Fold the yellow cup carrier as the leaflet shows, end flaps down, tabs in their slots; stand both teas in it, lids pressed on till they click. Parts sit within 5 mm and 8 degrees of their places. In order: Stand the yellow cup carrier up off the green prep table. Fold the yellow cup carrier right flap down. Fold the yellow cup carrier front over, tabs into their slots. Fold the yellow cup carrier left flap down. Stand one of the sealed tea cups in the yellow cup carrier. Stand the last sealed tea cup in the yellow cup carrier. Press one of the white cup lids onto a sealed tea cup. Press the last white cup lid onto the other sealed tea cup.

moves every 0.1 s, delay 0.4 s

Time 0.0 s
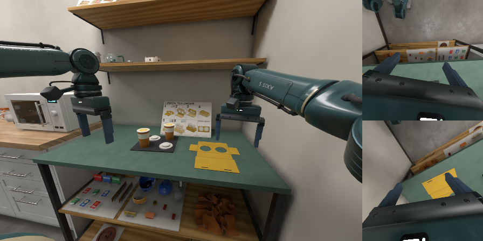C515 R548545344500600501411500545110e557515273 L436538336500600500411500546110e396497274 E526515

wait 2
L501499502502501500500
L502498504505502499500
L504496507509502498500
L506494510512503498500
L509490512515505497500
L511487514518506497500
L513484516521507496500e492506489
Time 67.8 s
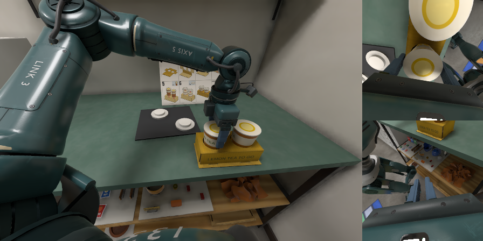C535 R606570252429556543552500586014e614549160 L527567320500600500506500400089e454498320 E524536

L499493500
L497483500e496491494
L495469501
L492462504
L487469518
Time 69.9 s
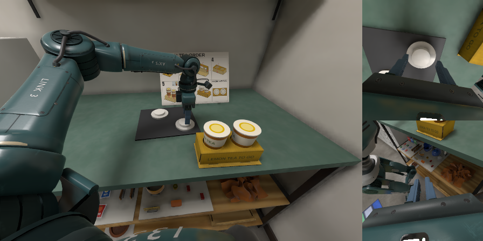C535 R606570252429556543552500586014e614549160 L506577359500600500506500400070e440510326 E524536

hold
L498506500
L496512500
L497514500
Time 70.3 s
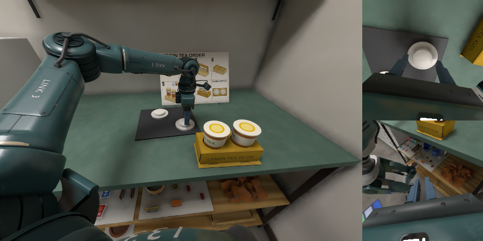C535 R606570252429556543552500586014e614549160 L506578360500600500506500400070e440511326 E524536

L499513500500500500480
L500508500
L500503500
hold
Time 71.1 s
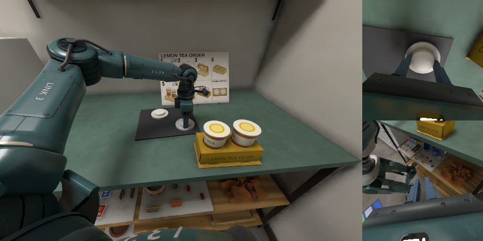C535 R606570252429556543552500586014e614549160 L505584360500600500506500400055e439513327 E524536

hold
L500492500
L501482499
L506468495
L511459489
L517455484e511478491
L521456480e515477490
L525460478e518480490
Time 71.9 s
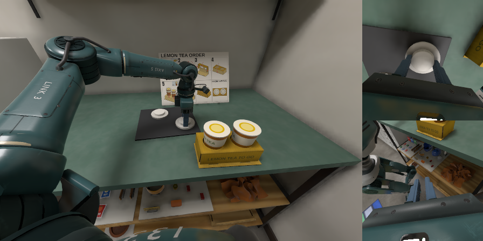C535 R606570252429556543552500586014e614549160 L505580360500600500506500400055e439512327 E524536

L527466476e519484491
L530477473e522486492
L533487469e524488492
L537496466500500499500e527492493
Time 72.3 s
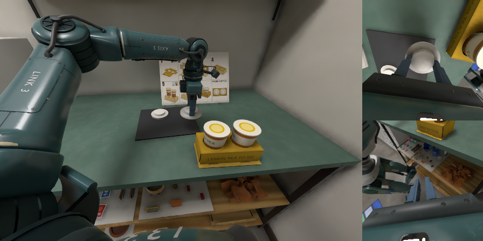C535 R606570252429556543552500586014e614549160 L512562353500600500506500400055e443503323 E524536

L540502464e530495492
L539505465
L536504467
L527504475
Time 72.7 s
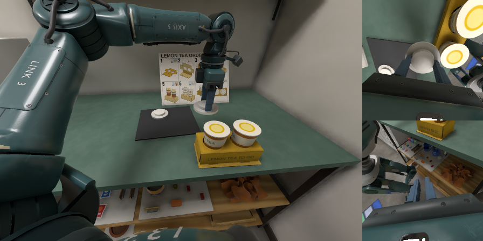C535 R606570252429556543552500586014e614549160 L522552343499600500506500400055e453497320 E524536

L518503484
L509501492
L503500497
hold
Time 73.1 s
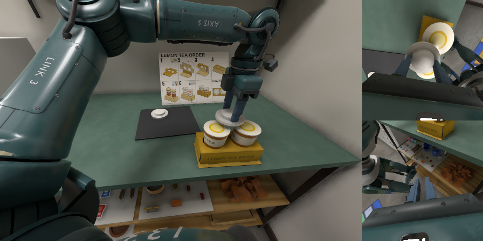C535 R606570252429556543552500586014e614549160 L540552326500600500506500400055e467495316 E524536

hold
L507501499
L513501499
L516503498
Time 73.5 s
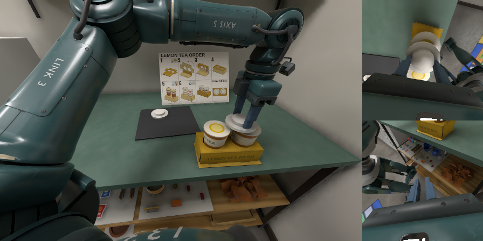C535 R606570252429556543552500586014e614549160 L545553322500600500506500400055e471495314 E524536

L515504498
L510506499
L504508500
L500510500
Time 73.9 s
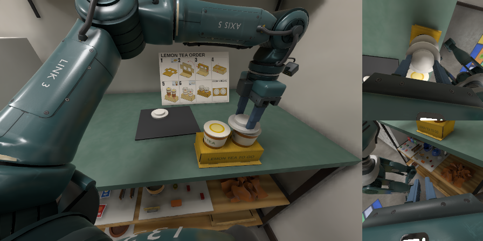C535 R606570252429556543552500586014e614549160 L548553321500600500506500400055e474496314 E524536

L499511500
L500512501
L500516501
L499516500
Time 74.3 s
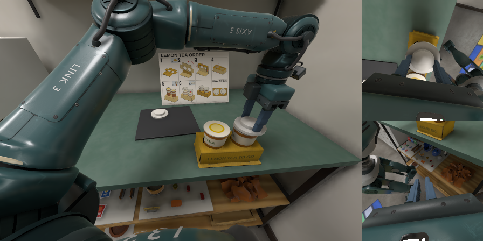C535 R606570252429556543552500586014e614549160 L553555321500600500506500400055e478498313 E524536

hold
hold
hold
L499517501
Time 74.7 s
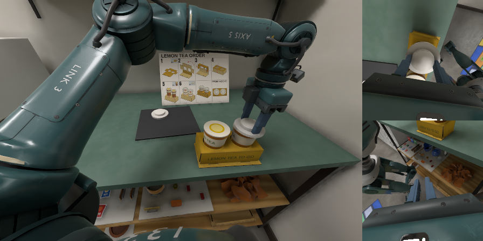C535 R606570252429556543552500586014e614549161 L553557321501600502505502400056e478498314 E524536

L499519501
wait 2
L499514501
L499509500e501502501
L499503500
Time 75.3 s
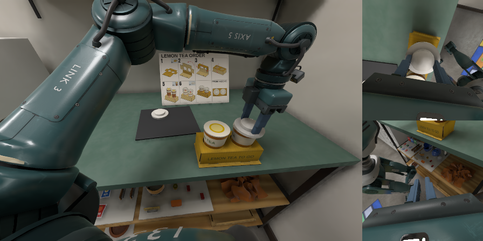C535 R606570252429556543552500586014e614549161 L553557321501600503506503400056e478498314 E524536

L499497501
L498495502
L497495502
L498500502
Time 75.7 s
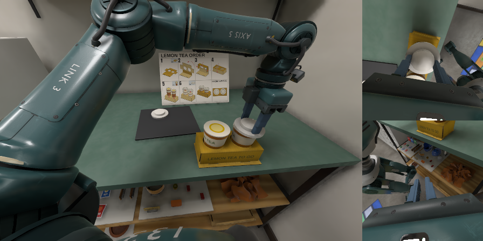C535 R606570252429556543552500586014e614549160 L553557321501600502506502400056e478498314 E524536

L499506501
L500509500
L500510500
L500511500
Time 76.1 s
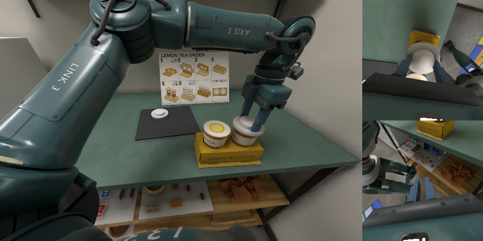C535 R606570252429556543552500586014e614549160 L552555322500600500506500400056e478498313 E524536

L499513500
L500513500
hold
hold
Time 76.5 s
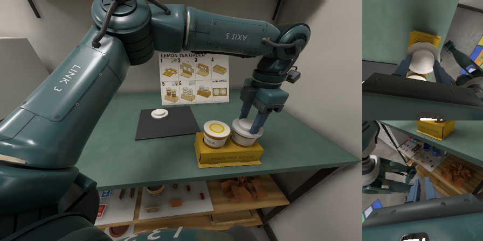C535 R606570252429556543552500586014e614549160 L552558322501600500506500400056e477498314 E524536

L500509500
L500506500
L499504500
L499501500501500501514
hold
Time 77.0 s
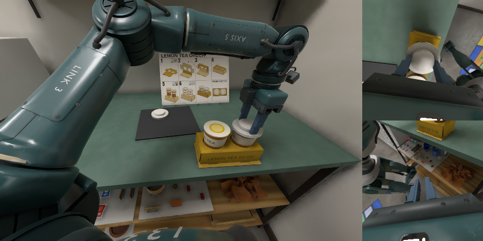C535 R606570252429556543552500586014e614549160 L552558322501600500506499400056e477499315 E524536

hold
hold
L500499499
L500493499
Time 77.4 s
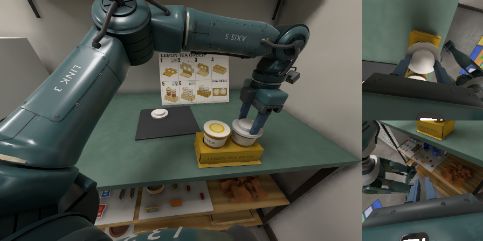C535 R606570252429556543552500586014e614549160 L552558322501600500506499400060e477499314 E524536

L498485502
L488482510
L476485519
L465491527
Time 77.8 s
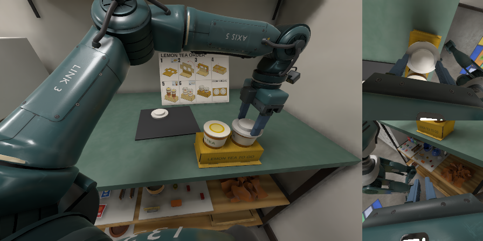C535 R606570252429556543552500586014e614549160 L552558322500600500506500400070e477498314 E524536

L459496531e464498509
L457499533e463500508
L458500532e466503508
L458504532e467506508
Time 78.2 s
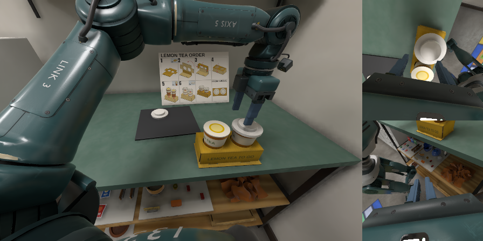C535 R606570252429556543552500586014e614549160 L545551327500600500506500400070e472496315 E524536

L459509531e469509508
L460515531e471512508
L461519530e473513507
L460522530500500501500e474513505
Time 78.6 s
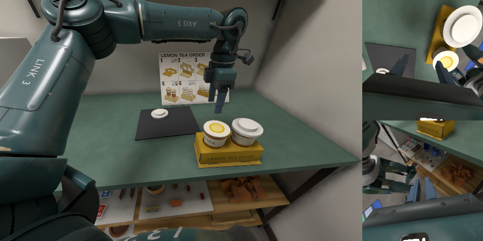C535 R606570252429556543552500586014e614549160 L527551341501600500506500400070e456497319 E524536

L461522529
L461522530
L461521530
L460521531
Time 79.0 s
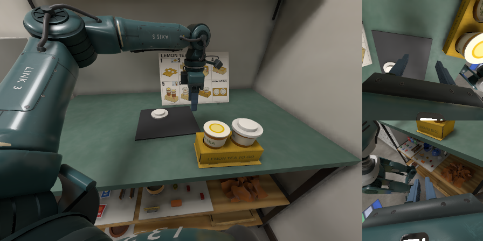C535 R606570252429556543552500586014e614549160 L509558355501600500506500400070e443502322 E524536

L461521530
L462521529
L464521527
L473515520500500501500e496508502
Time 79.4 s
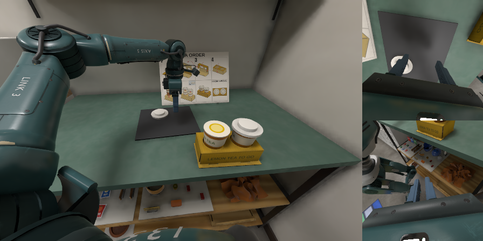C535 R606570252429556543552500586014e614549160 L493567368500600500506500400070e433508324 E524536

L483509513e499503501
L493504506500500500500
L497502502
hold
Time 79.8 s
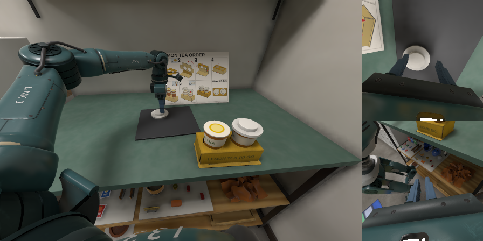C535 R606570252429556543552500586014e614549160 L478575379501600500506500400070e426515325 E524536

hold
hold
hold
L498506500
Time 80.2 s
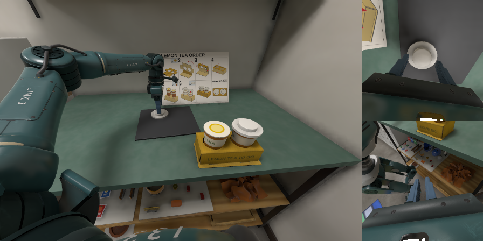C535 R606570252429556543552500586014e614549160 L474578382500600500506500400070e426517325 E524536

L496512500
L497515501
L499513500
L500508500
hold
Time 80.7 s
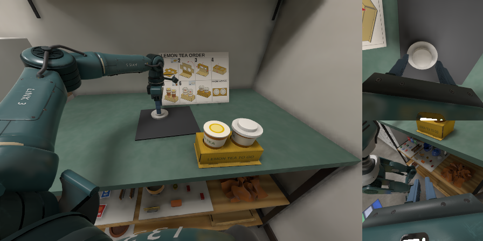C535 R606570252429556543552500586014e614549160 L473579382500600500506500400070e425517325 E524536

hold
L500500500500500500480
hold
L500501500
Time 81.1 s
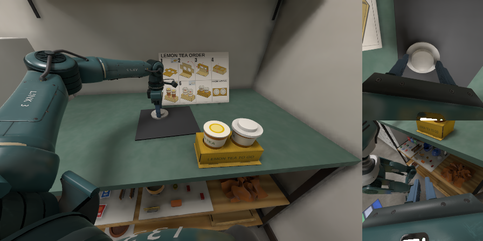C535 R606570252429556543552500586014e614549160 L473584383500600500506500400070e425519326 E524536

hold
hold
hold
L500493500500500500494
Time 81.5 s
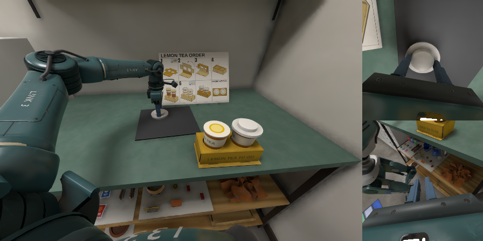C535 R606570252429556543552500586014e614549160 L473584383500600500506500400056e425519326 E524536

L501485498
L506475493
L512471485
L520472475
L525477468e501483493
L528478465e503482493
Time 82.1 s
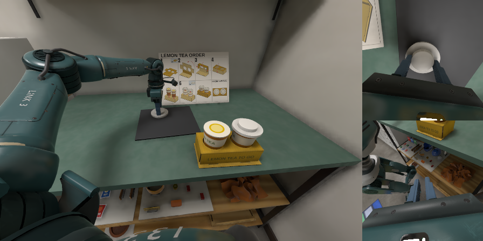C535 R606570252429556543552500586014e614549160 L473581382500600500506500400055e425518325 E524536

L529478464
L529479464
L528480464
L529479464
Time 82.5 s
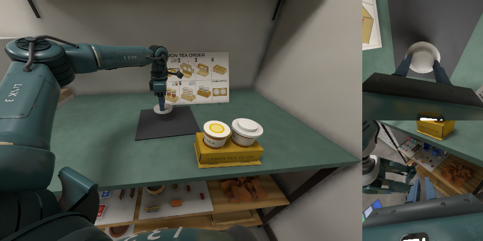C535 R606570252429556543552500586014e614549160 L480569373500600501506501400055e424512323 E524536

L529479464e513482494
L529482464e515483494
L529485464500500499500e516485494
L530491463e518487495
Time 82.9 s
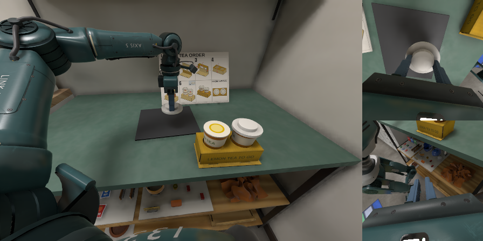C535 R606570252429556543552500586014e614549160 L491561359500600500506500400055e427505321 E524536

L531497462e521488496
L530502463e522490497
L528505465e522492497
L521505473e518494497
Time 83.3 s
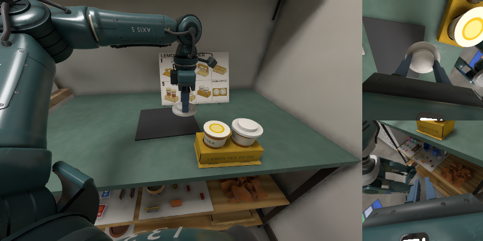C535 R606570252429556543552500586014e614549160 L505552341500600500506500400055e434498318 E524536

L513503483
L506501492
L503500497
hold
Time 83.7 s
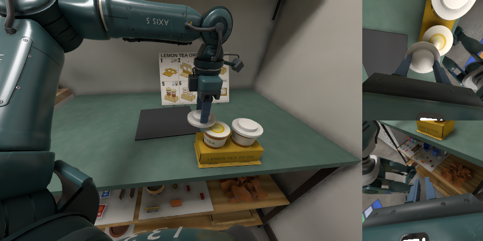C535 R606570252429556543552500586014e614549160 L517552325500600500506500400055e443493316 E524536

hold
hold
L506501501
L513502501
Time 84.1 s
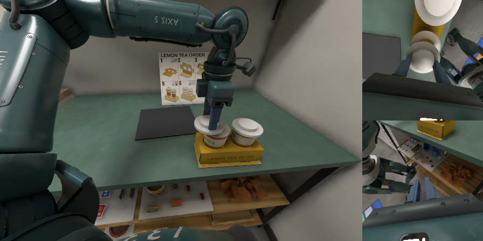C535 R606570252429556543552500586014e614549160 L521553320500600500506500400055e447492316 E524536

L517503500
L515504500
L508507501
L502509501
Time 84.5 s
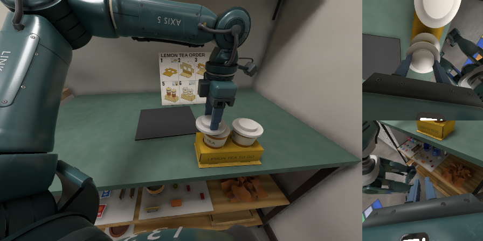C535 R606570252429556543552500586014e614549160 L523553320500600500506500400055e448492316 E524536

L500510500
L500511500
L500511500
L500514500
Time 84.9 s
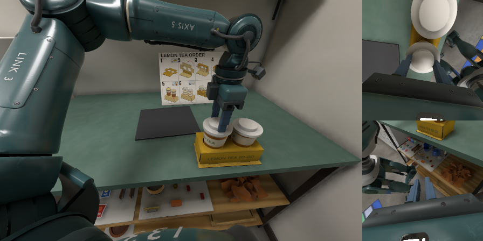C535 R606570252429556543552500586014e614549160 L528555320500600500506500400055e453493317 E524536

L500515500
hold
hold
R501500501500500500540 L500511500
